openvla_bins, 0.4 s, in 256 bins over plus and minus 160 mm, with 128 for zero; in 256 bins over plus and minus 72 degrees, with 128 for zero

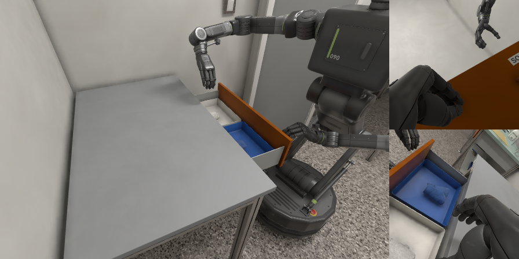R 68 -241 999, 0 78 62, 38 57 -73, 75, tips 15 2 125, 21 92 125, 4 92 126, -13 93 122, -27 94 107. L 428 24 947, -90 31 32, 44 72 53, 0, tips 15 -42 124, 21 -51 126, 4 -50 125, -13 -51 122, -28 -53 109. Base. Camera 707, 0 -78 -62

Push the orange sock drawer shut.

128 128 128 128 128 128 199 128 128 128 128 128 128 128 128 128 128 128 128 128 128 128 119 131 125 128 128 128 0 128 128 128 128 128 128 128 128 128 128 128 128 128 128 128 128 128 128
